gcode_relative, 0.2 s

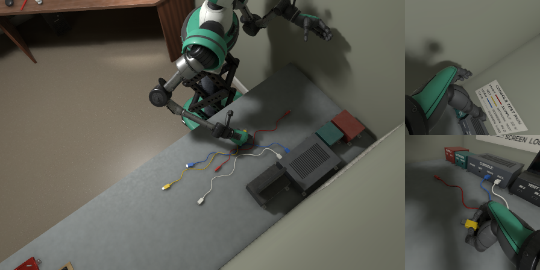R 272 -344 -3, 9 48 -87, 99 -17 1, 6, tips 18 31 107, 18 60 109, 7 44 67, -10 40 60, -21 40 54. L 475 9 436, 50 -86 -12, -85 -51 11, 96, tips 15 12 123, 21 -106 124, 4 -106 125, -13 -107 122, -28 -104 102. Base. Camera 324 -968 1465, -17 35 -92, 95 32 -6

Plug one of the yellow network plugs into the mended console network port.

T1 G91 G1 X-0.4 Y-0.2 Z15.4 A0.0 B0.0 C0.0 S0.0
T1 M100 (middle) 0.0 0.0 -1.9
T1 M100 (ring) 0.0 0.9 -1.7
T1 M100 (little) -0.3 1.0 -1.3
